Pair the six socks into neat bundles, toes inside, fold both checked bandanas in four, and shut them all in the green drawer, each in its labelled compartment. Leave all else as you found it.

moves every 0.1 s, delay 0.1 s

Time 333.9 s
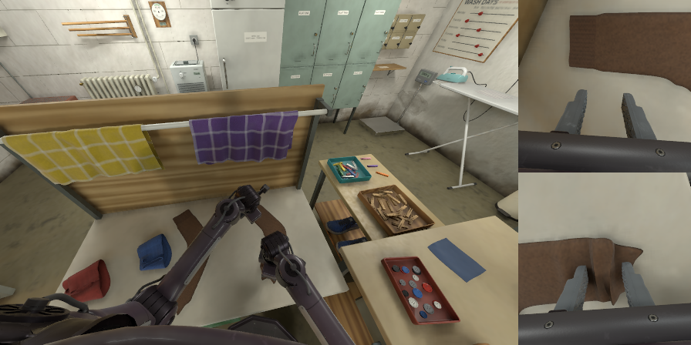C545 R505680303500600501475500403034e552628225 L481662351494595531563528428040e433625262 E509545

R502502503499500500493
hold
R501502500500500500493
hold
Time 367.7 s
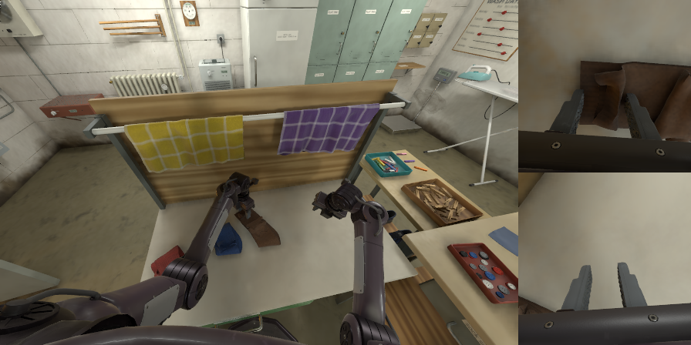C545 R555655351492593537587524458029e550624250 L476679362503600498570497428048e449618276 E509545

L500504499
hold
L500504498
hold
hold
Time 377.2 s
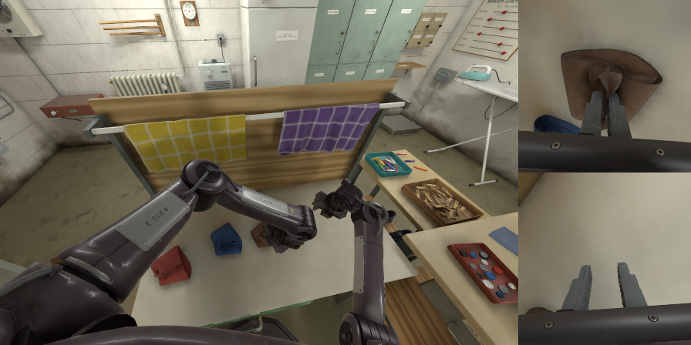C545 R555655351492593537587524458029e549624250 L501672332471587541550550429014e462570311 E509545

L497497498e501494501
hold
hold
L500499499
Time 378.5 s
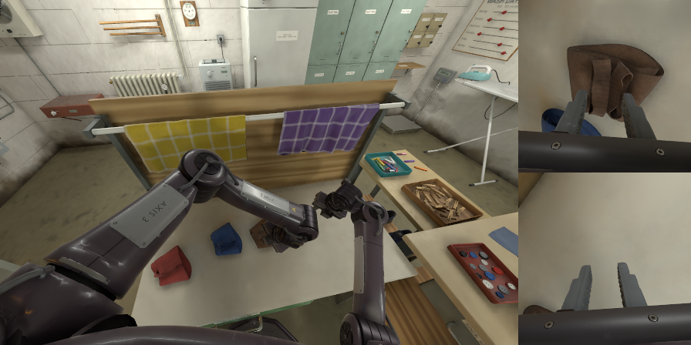C545 R555655351492593537587524458029e550624250 L500667331471587540550549428040e462564312 E509545

L491483497e496482503
L487484497e494481503
Re502499502 L486485498e494478502
L485486499e492483503
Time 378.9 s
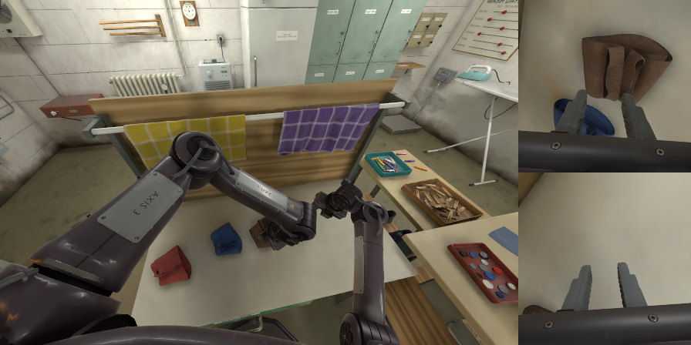C545 R555655351492593537587524458029e550624250 L496660330471587540550549428040e461554313 E509545

L487487499e488488503
L489489498e493485501
L491492498e499485499
L495494499e500490499
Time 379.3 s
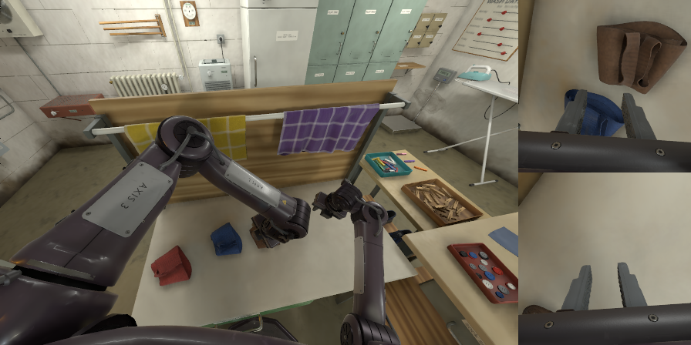C545 R555655351492593537587524458029e550623250 L491655329472587540550549428040e458547314 E509545

L498497499e501495499
hold
hold
hold
L499501502
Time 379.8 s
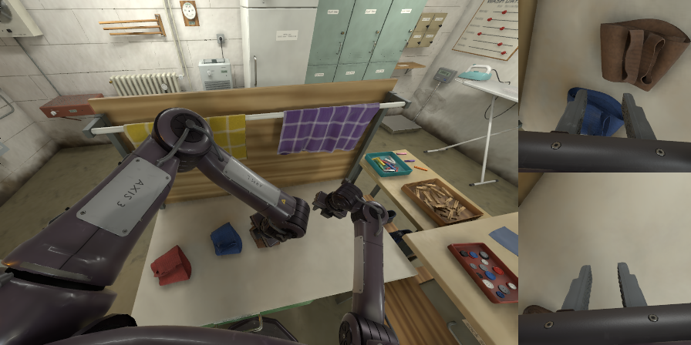C545 R555655351492593537587524458029e549623250 L490654329471587540550549428040e458543314 E509545

L499502506
L499503511
L500504516
L500506521
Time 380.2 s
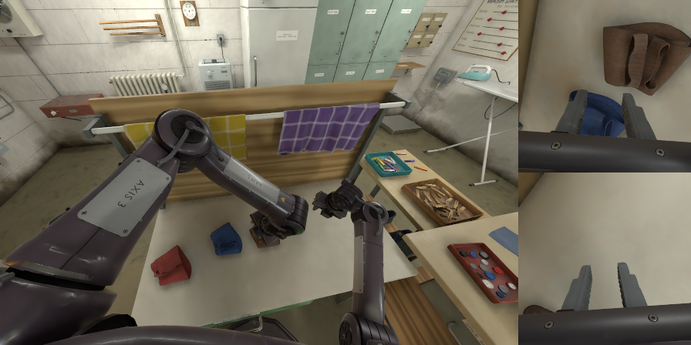C545 R555655351492593537587524458029e549624250 L490655332471587540550549428040e458544314 E509545

L500507523
L500508523
L501509520
L501510515
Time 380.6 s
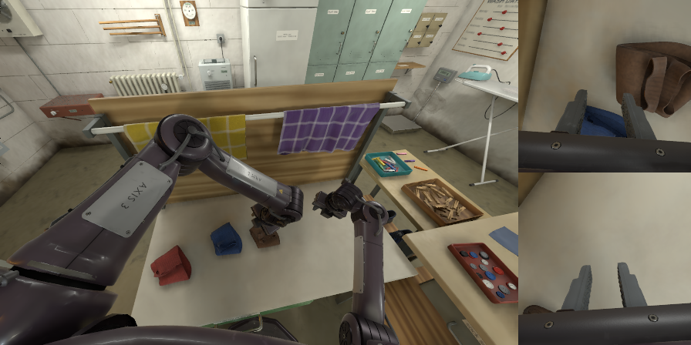C545 R555655351492593537587524458029e549624250 L491658342471587540550549428040e457547314 E509545

L501511510
L501513504e499517501
L502513499e500518500
L502510495
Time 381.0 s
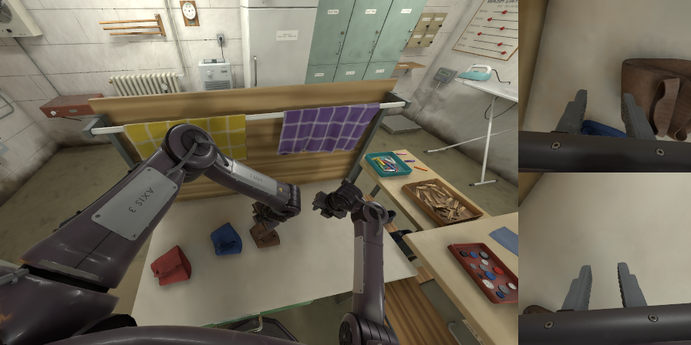C545 R555655351492593537587524458029e549624250 L492663347471587540550549428040e458552314 E509545

L504507491
L504503489
L504501487
L505500487
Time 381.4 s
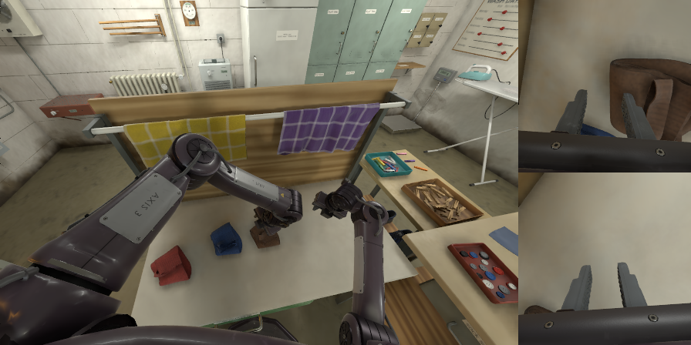C545 R555655351492593537587524458029e549624250 L493667345471587540550549428040e460556314 E509545

L505500486
L504500486
L504500487
L504500487
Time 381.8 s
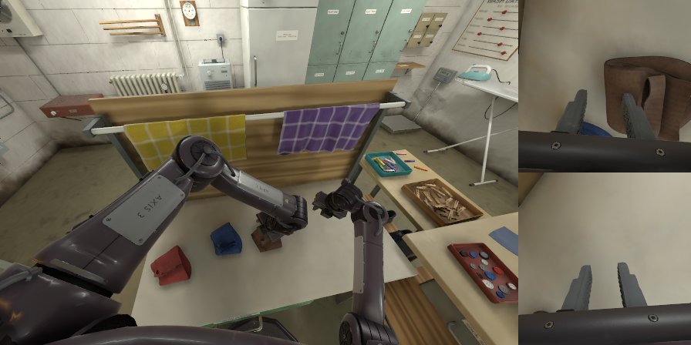C545 R555655351492593537587524458029e549624250 L496667339471587540550549428040e462557313 E509545

L504500486
L504500486
L504500487
L504500487
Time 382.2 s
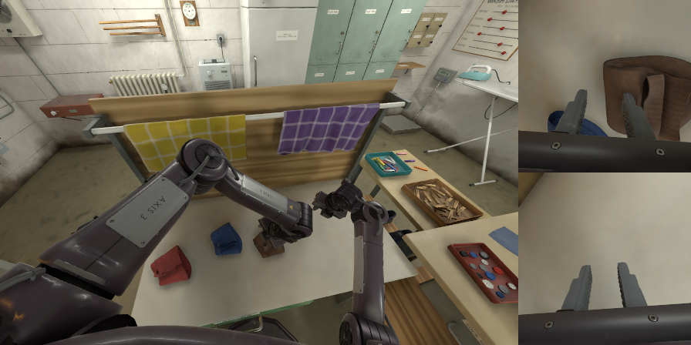C545 R555655351492593537587524458029e549624250 L498667334471587540550549428040e464558312 E509545

L503499487
L502496487
L500493489e504493499
L498488491e504488499
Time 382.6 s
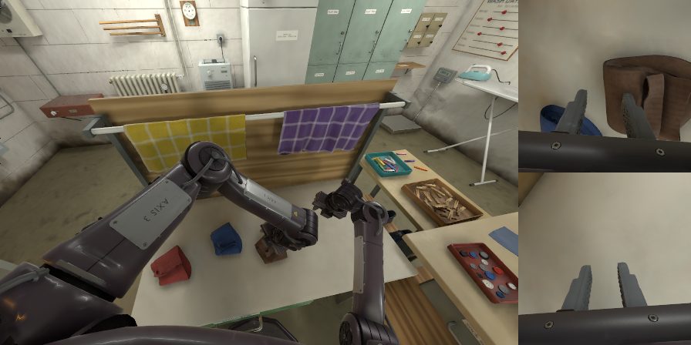C545 R555655351492593537587524458029e549624250 L500667328471587540550549428040e465559312 E509545

L497484492e500485501
L496484493
L495485495
L496488497
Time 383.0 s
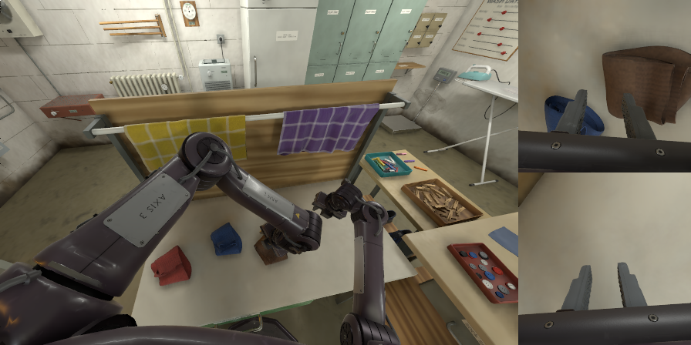C545 R555655351492593537587524458029e550624250 L499662325471587540550549428040e466553312 E509545

L497492498
L498496499
hold
hold
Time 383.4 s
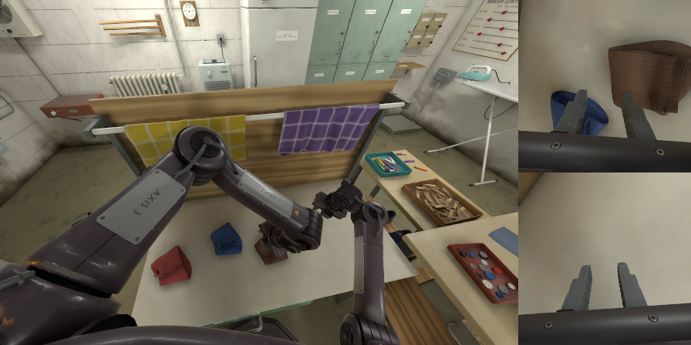C545 R555655351492593537587524458029e550624250 L498658324471587540550549428040e464551312 E509545

B500500501
B496503509
B488507524
B480511541
B474514554
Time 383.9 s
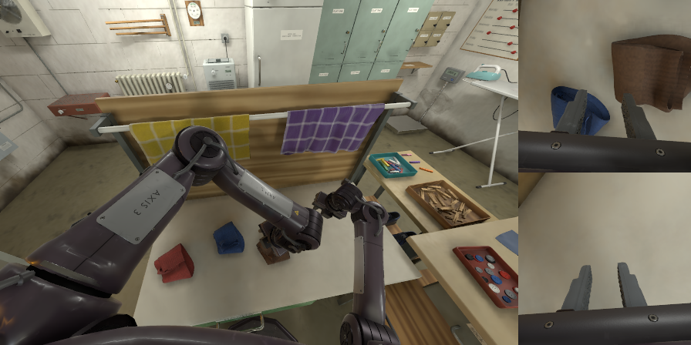C545 R554656350492593536587524458029e548623249 L497658324471587540549549428040e463551311 E509545

B469516563
B468517566
B469516564
B472514557
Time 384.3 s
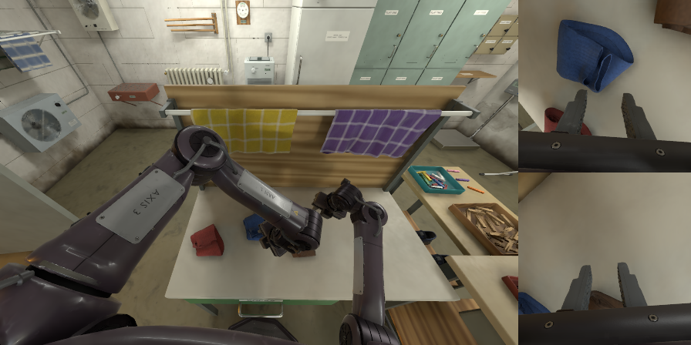C545 R555655350492593537587524458029e547624249 L498658324471587540550549429040e461551310 E509545

B478511546
B486508532
B493504515
hold
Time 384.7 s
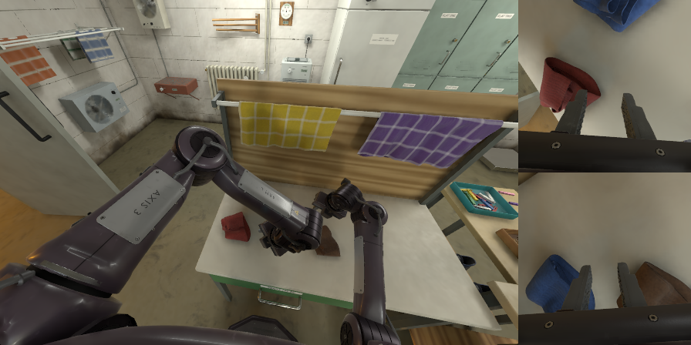C544 R556655352493593537587524458029e551624251 L499658325472587540550549428040e466551313 E509545

hold
hold
hold
hold
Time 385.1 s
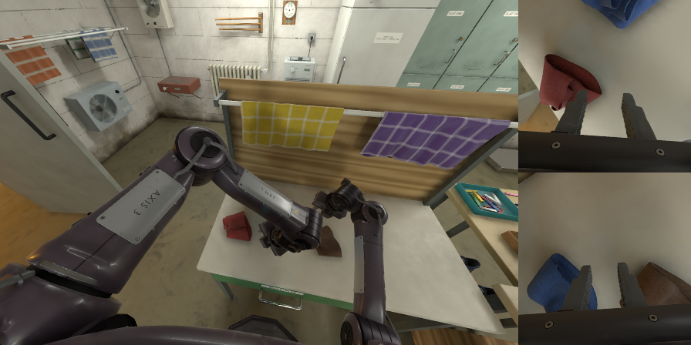C545 R555655351492593536587524458029e549623250 L498658324471587540550549428040e464551312 E509545

hold
hold
hold
hold
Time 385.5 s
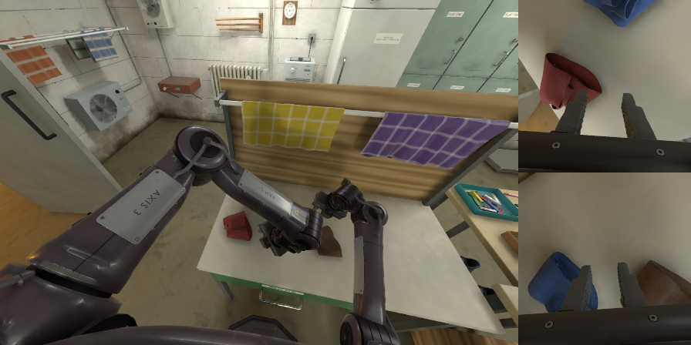C545 R555655351492593537587524458029e550624250 L498658324471587540550549428040e465551312 E509545

hold
R499496499 L499496499
R499490499e502491502 L499490499e500492500
R499483499e503482501 L499483499e500484500
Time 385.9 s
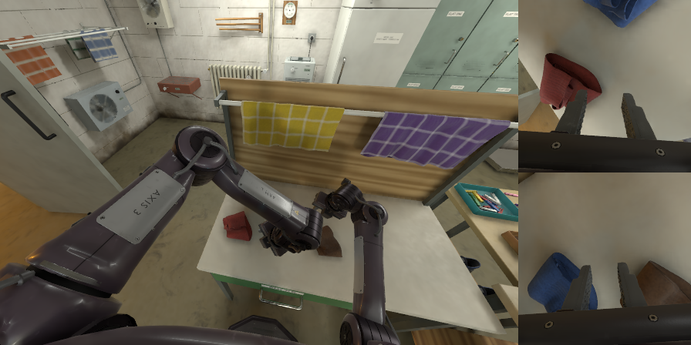C545 R555655351492593537587524458029e549624250 L498658324471587540550549428040e464551312 E509545

R499477498e502478502 L499478499e500479500
R499473498e497478505 L499474498e498477501
R499474499e498478504 L499475499e498478501
R499478500e503479502 L498479499e500480500
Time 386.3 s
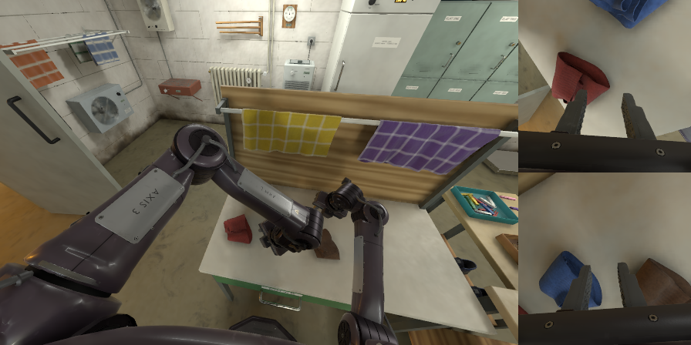C545 R555654351492593537587524458029e548623251 L498656324471587540550549428040e464550312 E509545

R499480499e504479501 L498481499e500481500
R499479499e502479502 L499479499e500481500
R499479499e502479502 L500479499e500481500
R499479499e503479502 L499480499e500481500
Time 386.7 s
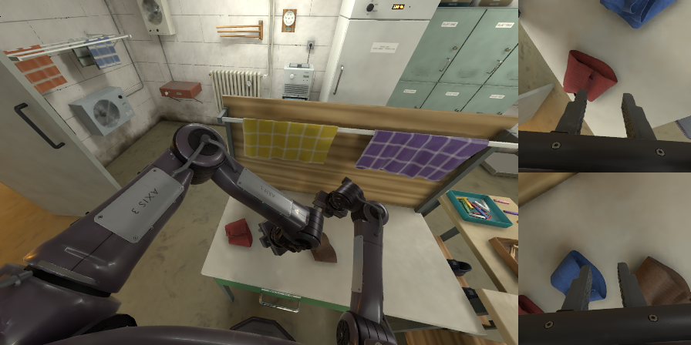C545 R555654351492593537587524458029e548623251 L498656324471587540550549428040e464550312 E509545

R499479499e503479502 L499480499e500480500
R499479499e503479502 L499479499e500480500
R499481499e505479501 L499481499e500482500
R499486499e509481499 L499487499e501486500
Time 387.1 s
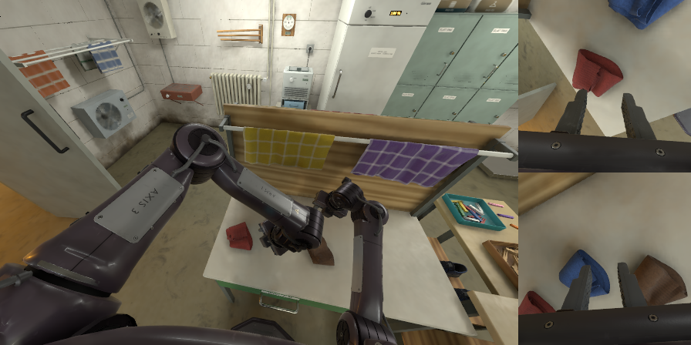C545 R555654351492593537587524458029e548623251 L498656324471587540550549428040e464550312 E509545

Re508489500 L499494499
hold
hold
R499497499
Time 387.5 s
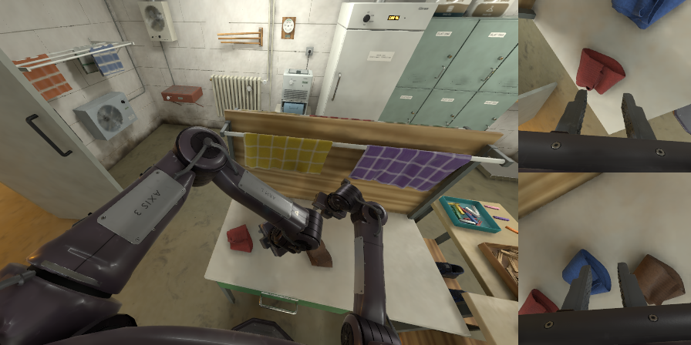C545 R555656351492593537587524458029e550624250 L498658324471587540550549428040e464551312 E509545

hold
hold
hold
R499499499 L499498500500501500500
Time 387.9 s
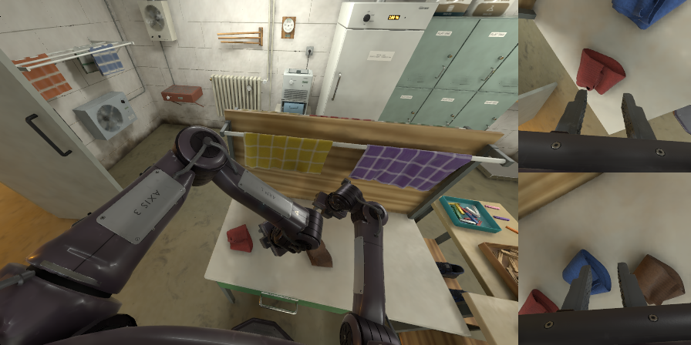C545 R555655351492593537587524458029e549624250 L498658324471587540550549428040e464551312 E509545

L498498501499503501500
L497497502499505502500
L497496504498506503500
L497495505498508503500
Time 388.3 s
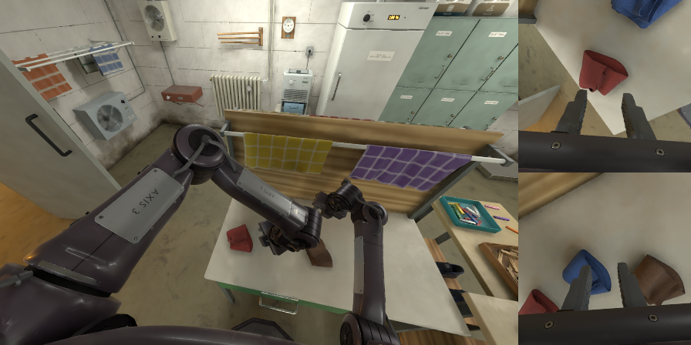C545 R555655351492593537587524458029e550624250 L497657325472587540544549425040e464550312 E509545

L497494505497510503500e491497503
L496492506497511504500e491497503
L496491508497512505500e493495502
L495491509497514506500e492494502
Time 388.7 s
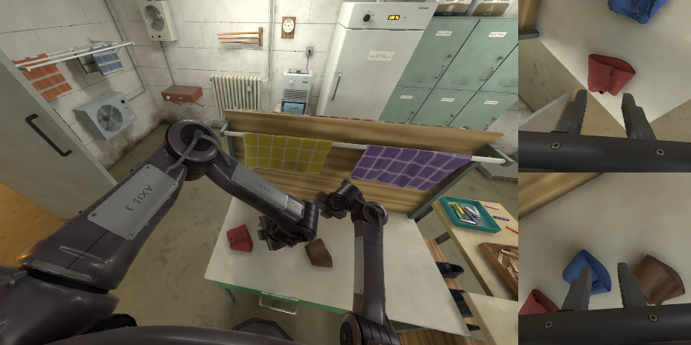C545 R555655351492593537587524458029e550624250 L497655328473587541529548417040e461548313 E509545

L495491509496516506500e489495503
L496489510496517506500e490491502
L495488511496518507500e489492502
L495487511495520508500e487492502
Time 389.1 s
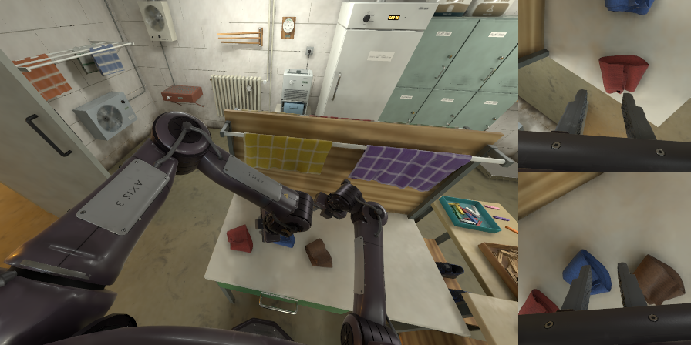C545 R555656351492593537587524458029e550624250 L495651332474587542507545411040e457545314 E509545

L494486512495521508500e485490502
L494485512496522508500e487489501
L495484512496523509500e486491501
L495483513496524509500e485489500
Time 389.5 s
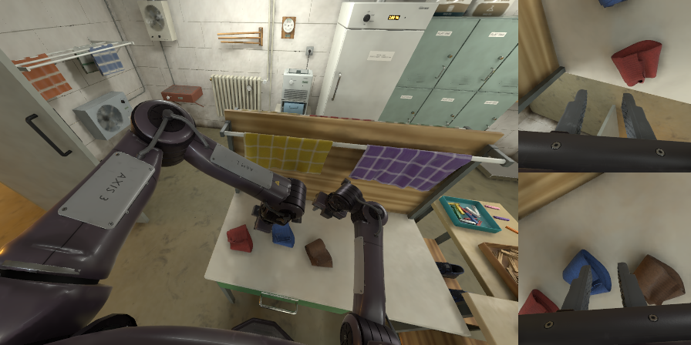C545 R555655351492593537587524458029e550624250 L493645338477587543473537411040e451540315 E509545

L494482513496525510500e484489500
L494481512496526511500e483491500
L494481513497527511500e483489499
L494480512497527511500e483488498
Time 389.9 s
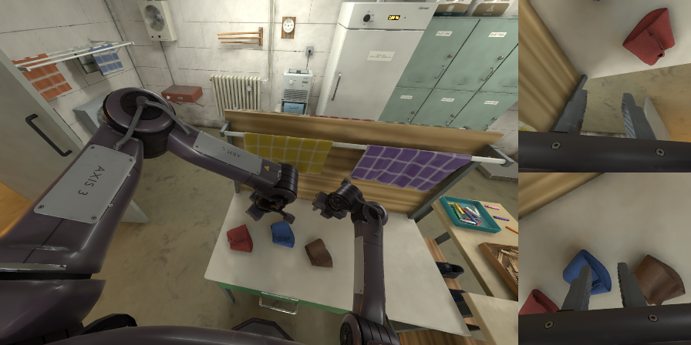C545 R555655351492593537587524458029e550624250 L491637345481587546433523429040e444536314 E509545

L494479512497527511500e484488497
L495479512498528512500e483490497
L495478512498529512500e482491497
L494477511499528512500e482490496
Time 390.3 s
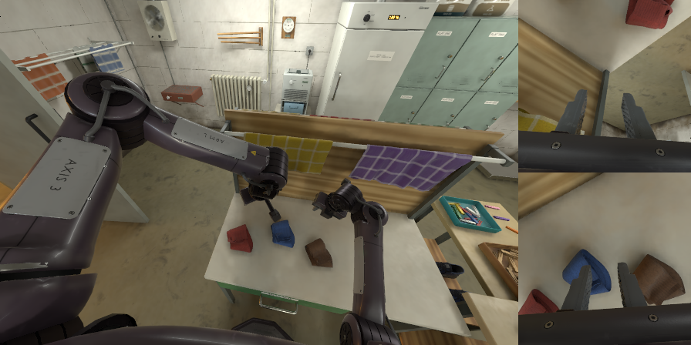C545 R555655351492593537587524458029e550624250 L489628351486586549407506463040e437530313 E509545

L494477510500528513500e483490495
L495477510500528513500e483492495
L496476509500528513500e483491494
L495477508501528513500e483490493
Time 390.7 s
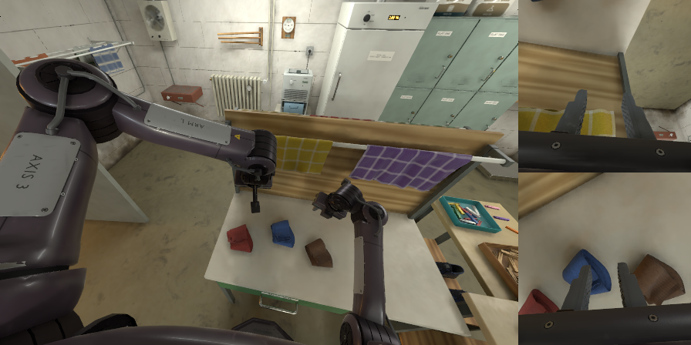C545 R555655351492593537587524458029e550624250 L486618356492584553401487505040e429525311 E509545

L495477508502527514500e484493494
L495477508502526514500e484495494
L496477507503525513500e484494493
L496477506503525513500e485494493
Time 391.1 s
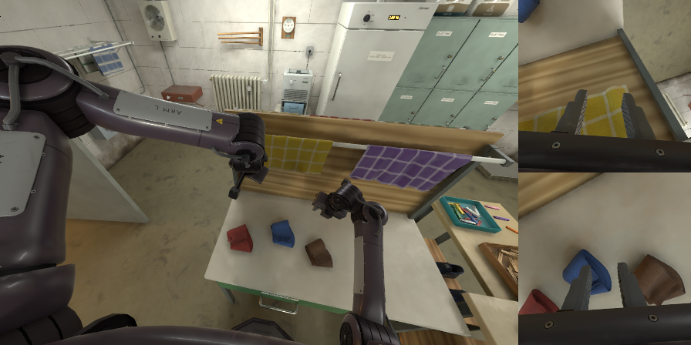C545 R555655351492593537587524458029e550624250 L484608360497582557416467542040e421521308 E509545

L496478505503524513500e486495493
L495479504504522513500e487496493
L496479504504521513500e488496493
L497480503504520513500e488497494
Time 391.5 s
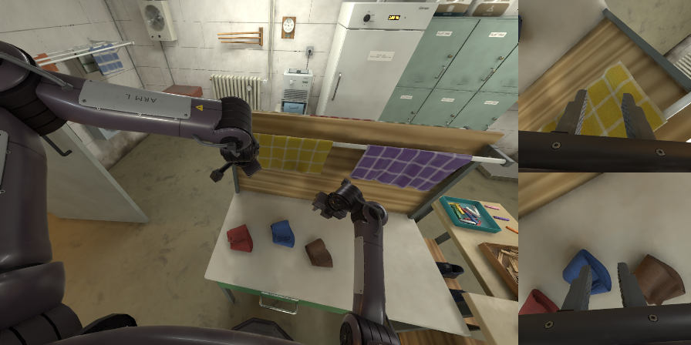C545 R555655351492593537587524458029e550624250 L483600362501579561439452563040e415519304 E509545

L497481503505519512500
L497482503505518511500
L497484502504516510500
L497485500504514510500e491500495
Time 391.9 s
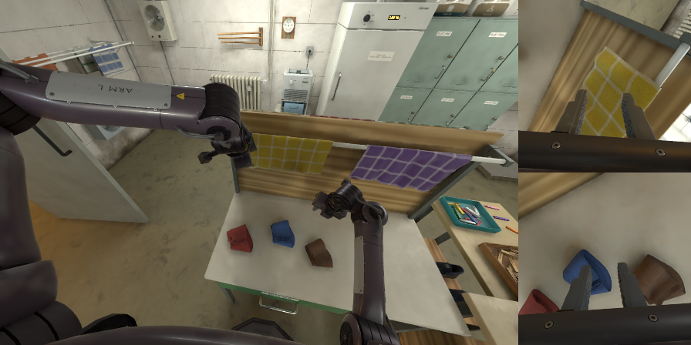C545 R555655351492593537587524458029e550624250 L481591364506575566473438574040e409516300 E509545

L497486500504513509500e492501496
L497487501503512508500e493500496
L498488501503510508500e496500498
L499490500503508507500
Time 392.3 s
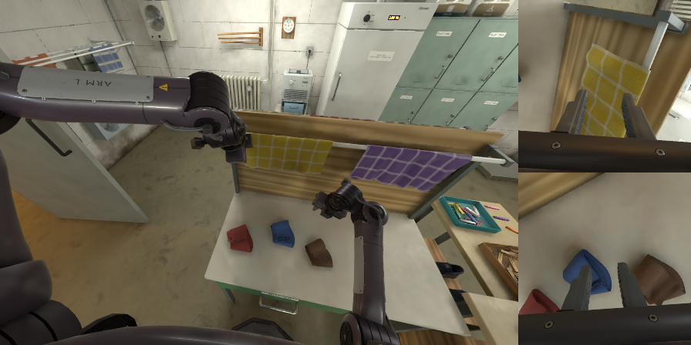C545 R555655351492593537587524458029e550624250 L480585365509573568496432573040e405516298 E509545

L499492499503507505500
L499493499502506504500
L499495499501504503500
L500497499501502502500
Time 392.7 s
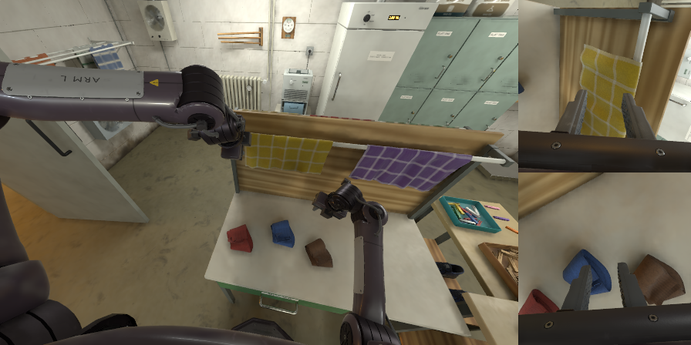C545 R555655351492593537587524458029e550624250 L479582366511571569509430571040e403515296 E509545

hold
hold
L500499498
hold
Re498501498
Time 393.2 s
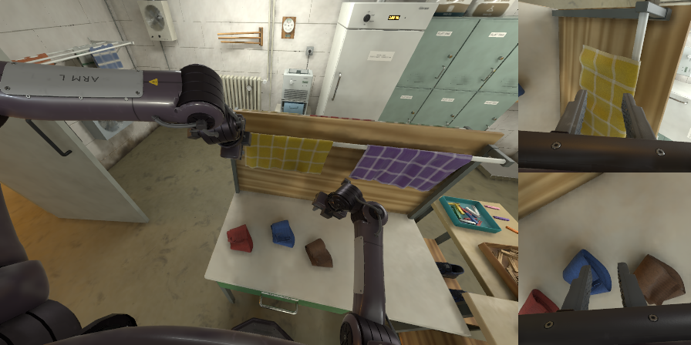C545 R555655351492593537587524458029e550624250 L479582366510571570511429570040e403515296 E509545

Re493502495
Re493502494
Re495501494
Re496501495
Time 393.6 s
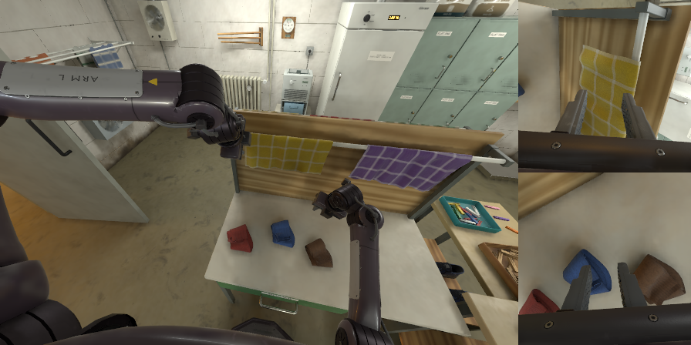C545 R555655351492593537587524458029e547624247 L479581366510571570511429570040e403515296 E509545

hold
Re497501497
hold
Re497500498
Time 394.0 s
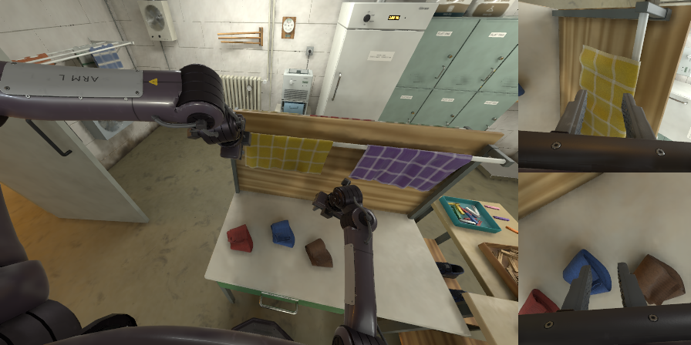C545 R555655351492593537587524458029e545625245 L479581366510571570511429570040e403515296 E509545

hold
hold
Re498499502
hold
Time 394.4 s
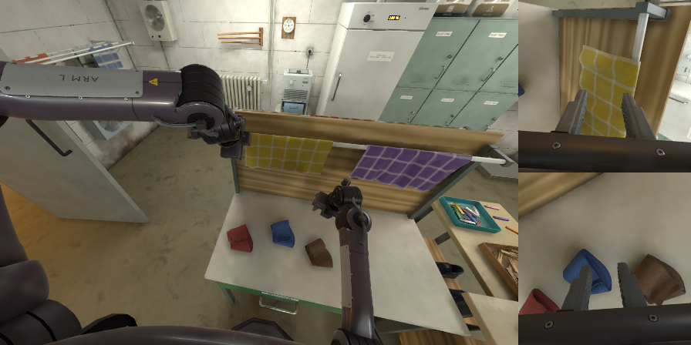C545 R555655351492593537587524458029e544625244 L479582366510571570511429570040e403515296 E509545

R500500498500500500516e497499505 L500499499500501500506
R501499499500499499500e500499505 L500499499500500499500
R499497498501498498500e502500503 L500498499500497497500
R500496498501496497500e505500501 L501498499500495494500
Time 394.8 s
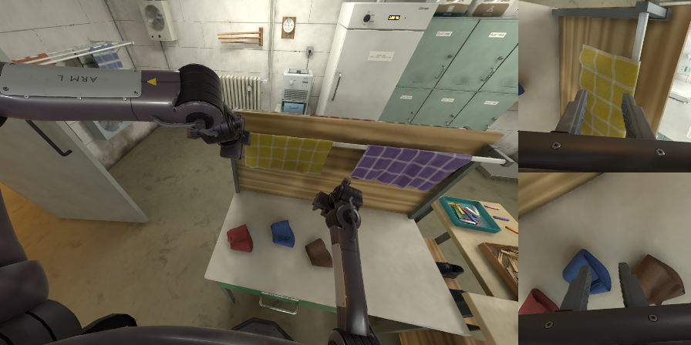C545 R555655351492593537588523459039e542625244 L479581366511571570510429570041e403515296 E509545

R501495498501494495500e507501500 L502498499501493492500
R501493497502493494500 L501498500501491489500
R500492497502491493500 L501498500500490488500
R501491498502490493500 L501498500500489487500
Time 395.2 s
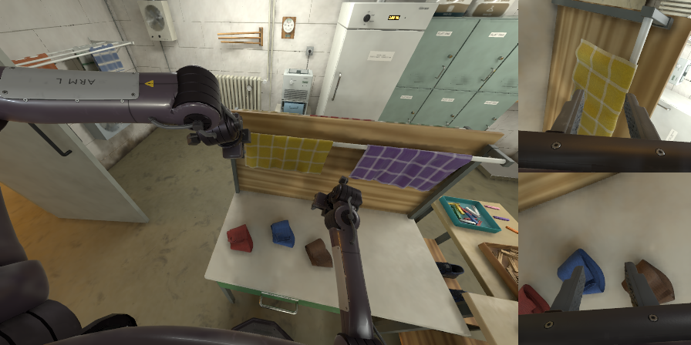C545 R555653350496592538593517468045e545625243 L479581366513569572491429570046e402517296 E509545

R500491498502491493500 L501498501501489487500
R500492498503491493500 L501498501501489487500
R500492497503490493500 L501498500500489487500
R501491497502490493500 L501498500500489487500
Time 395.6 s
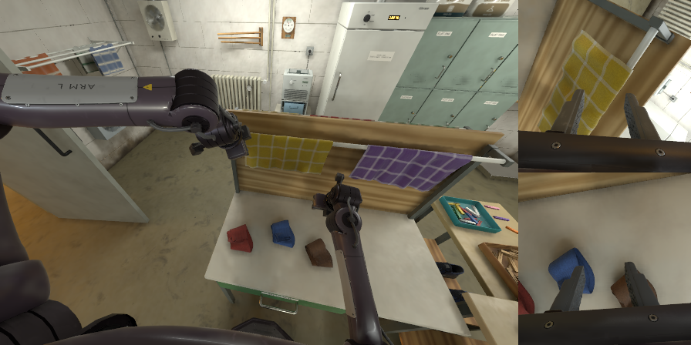C545 R555649350500591541598508482045e549626241 L480580367514566574466433566046e401519296 E509545

R500492497502491493500 L501497500500489487500
R501491498502491493500 L501497500500489487500
R500492498502491493500 L501498500501489487500
R500491498502490493500 L500498501501489487500
